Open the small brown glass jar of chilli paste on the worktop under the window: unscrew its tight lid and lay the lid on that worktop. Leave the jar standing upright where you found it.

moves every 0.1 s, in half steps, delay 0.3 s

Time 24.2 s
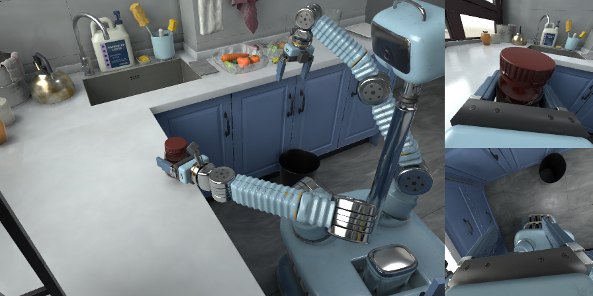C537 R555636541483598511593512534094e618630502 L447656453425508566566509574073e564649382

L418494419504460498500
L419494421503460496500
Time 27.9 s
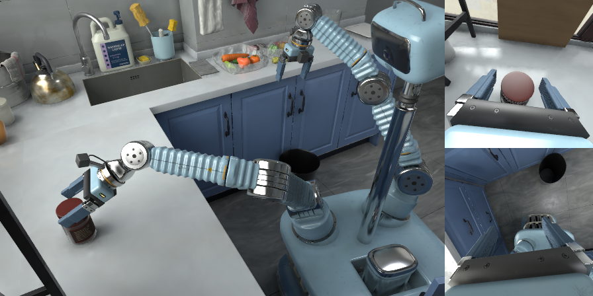C537 R555636541483598511593512534094e618630502 L394647394417548472469500595090e521638404

L502496499500500500460
L502496499500500500460
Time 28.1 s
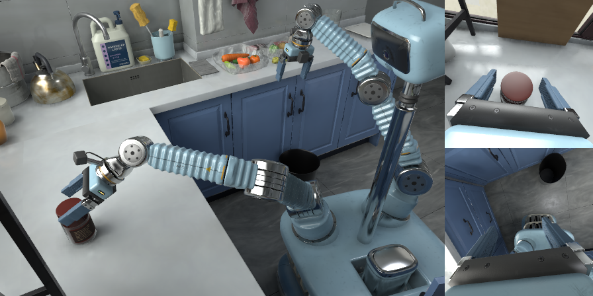C537 R555636541483598511593512534094e618630502 L394646394418550473469500595090e519639405

L502496499500500500460
L504496498501500502460
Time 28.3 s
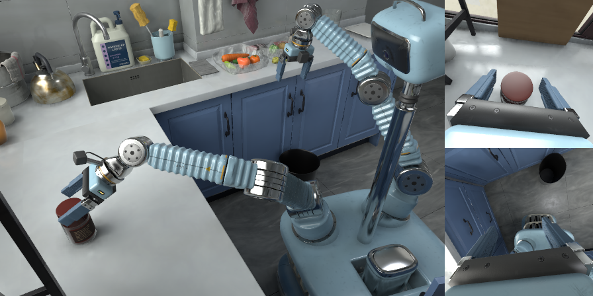C537 R555636541483598511593512534094e618630502 L394646394418550473469500595088e519639405

L504496498501500502490
L504490498500500500490
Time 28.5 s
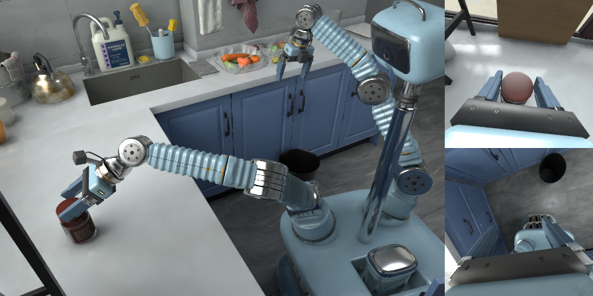C537 R555636541483598511593512534094e618630502 L394646394418550473469500595064e519639405

L502484499500500500490
L502474499
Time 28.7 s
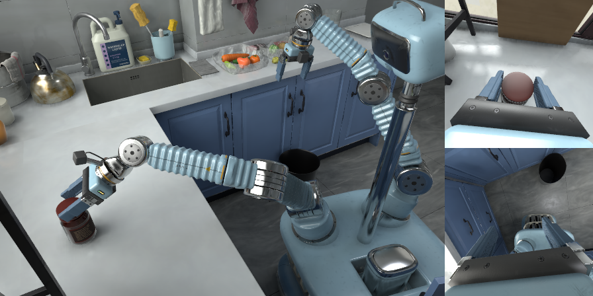C537 R555636541483598511593512534094e618630502 L394646394418550473469500595063e519639405

L503466501
L503468501
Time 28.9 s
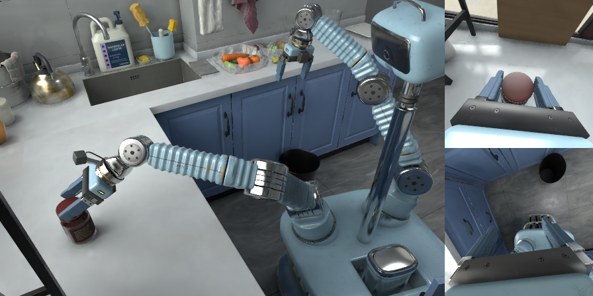C537 R555636541483598511593512534094e618630502 L394645394418550473469500595063e519639405

L503476501
L502486499
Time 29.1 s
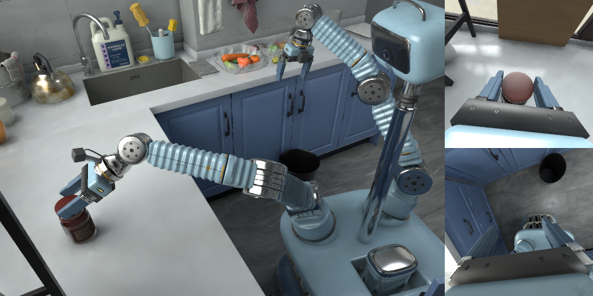C537 R555636541483598511593512534094e618630502 L394643394418550473469500595063e519639405

hold
hold
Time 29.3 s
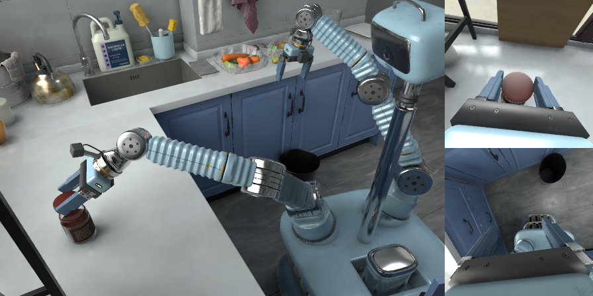C537 R555636541483598511593512534094e618630502 L394640394418550473469500595063e518639406

hold
L520498503
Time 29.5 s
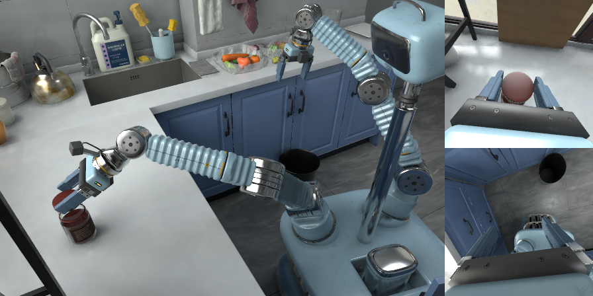C537 R555636541483598511593512534094e618630502 L394639394418550473469500595063e517639407

L539500509
L567500519
L584506526
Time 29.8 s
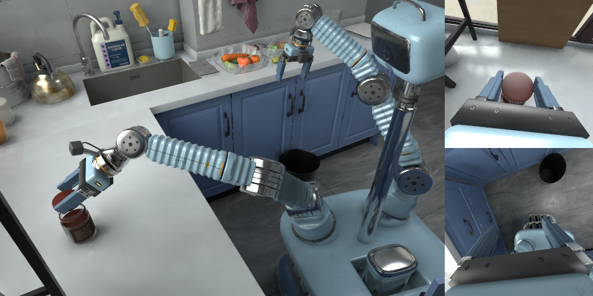C537 R555636541483598511593512534094e618630502 L394639394418550473469500595063e517639407

L587524527
L577544522
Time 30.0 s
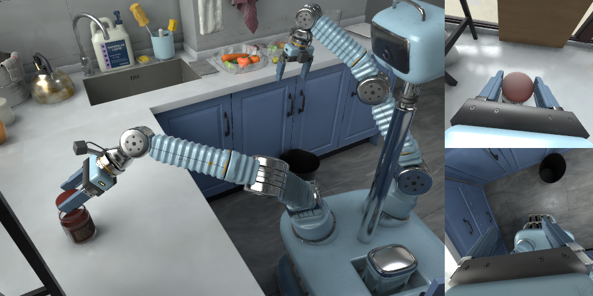C537 R555636541483598511593512534094e618630502 L397639395418550473469500595063e521637406

L559568516e559500475
L540582511e540504481
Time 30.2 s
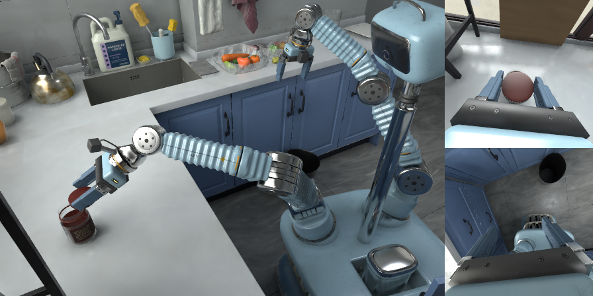C537 R555636541483598511593512534094e618630502 L405640398417549473468500595063e530634405

L519592506e521504489
L507588501e506500499
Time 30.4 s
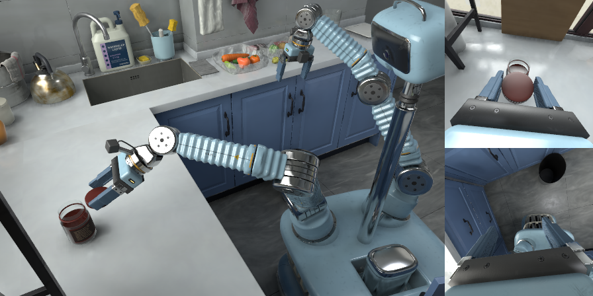C537 R555636541483598511593512534094e617630502 L413644400417549473468500595063e538632403

L503572501e499498503
L504552500
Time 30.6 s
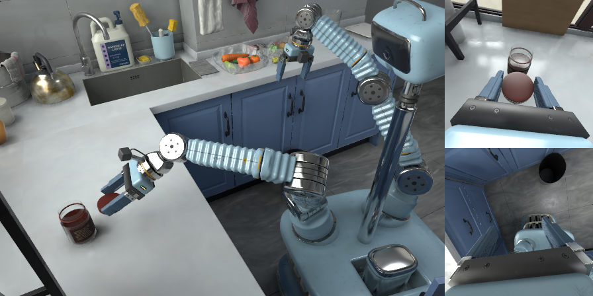C537 R555636541483598511593512534094e617630502 L417652402418550473468500595063e543632401

L504532498
L502516499
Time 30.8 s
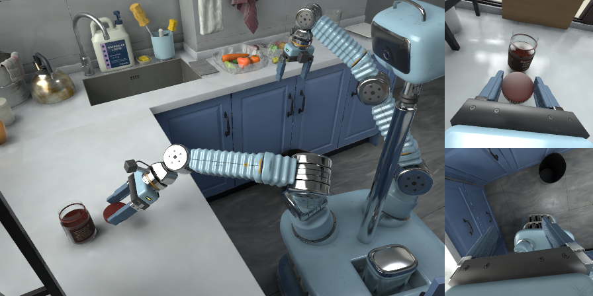C537 R555636541483598511593512534094e617630502 L418662402418550473469500595063e544633400

L502506499
hold
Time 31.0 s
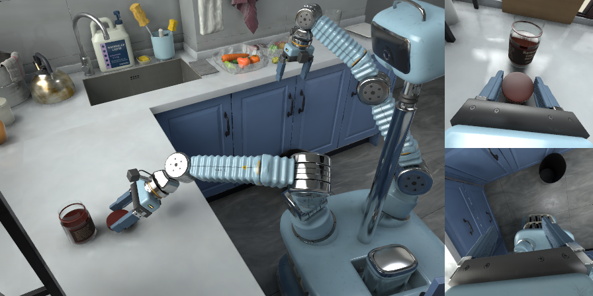C537 R555636541483598511593512534094e617630502 L418668402418550473469500595063e544632401

hold
L502498499500500500531
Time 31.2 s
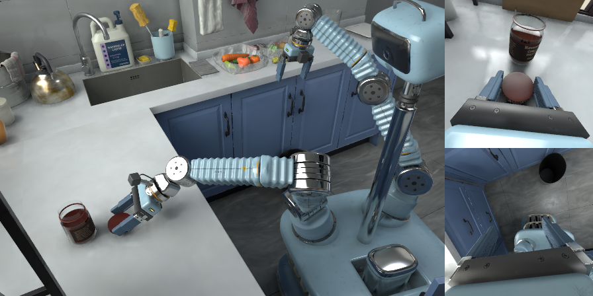C537 R555636541483598511593512534094e617630502 L418670402418550473469500595063e544632401

hold
hold
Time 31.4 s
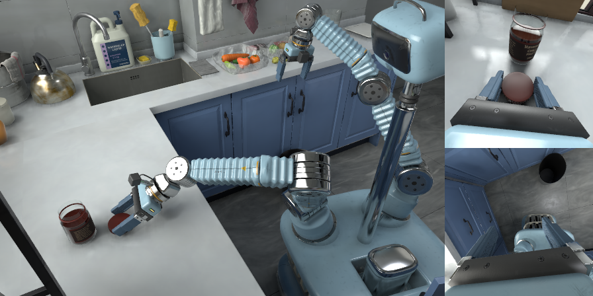C537 R555636541483598511593512534094e617630502 L418670402418550473469500595063e544632401

hold
hold
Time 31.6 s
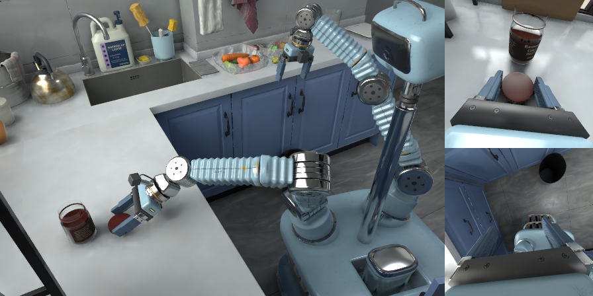C537 R555637541483598511593512534094e617630502 L418670402418550473469500595073e544632401

L502496499
L502494499
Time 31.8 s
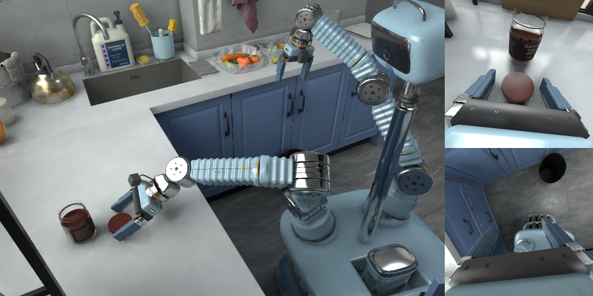C537 R555636541483598511593512534094e617630502 L418671402418550473469500595094e544632401

L507486501
L514472504
L526450507
L534430509
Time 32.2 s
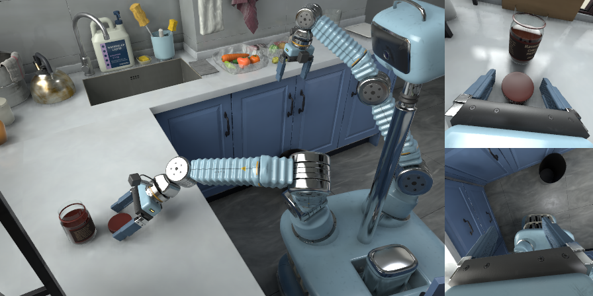C537 R555636541483598511593512534094e617630502 L418670402418550473469500595094e544632401

L540420511
L537422510
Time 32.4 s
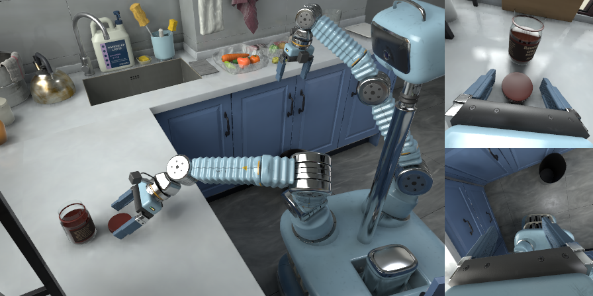C537 R555636541483598511593512534094e617630502 L419668402418550473469500595094e545632401

L529438507
L521456505
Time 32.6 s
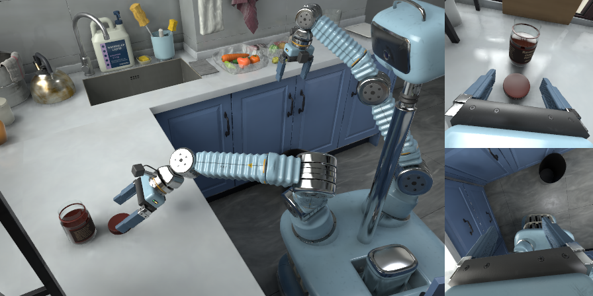C537 R555636541483598511593512534094e617630502 L422662403418550473469500595094e548632400

L510478502
L504490500
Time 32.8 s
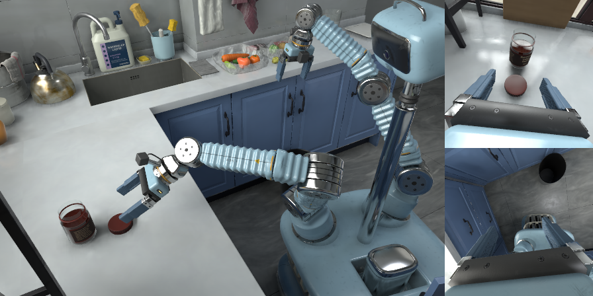C537 R555636541483598511593512534094e617630502 L426655405418550473469500595094e551632400

hold
hold
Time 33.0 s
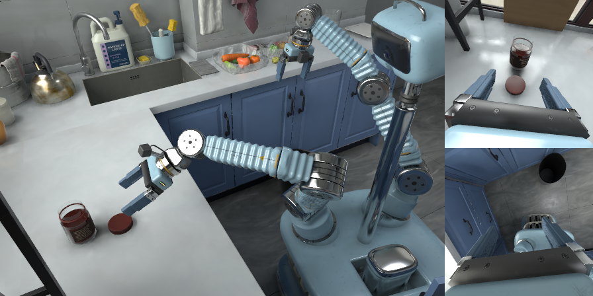C537 R555636541483598511593512534094e617630502 L428650405418550473469500595094e552632399

hold
hold
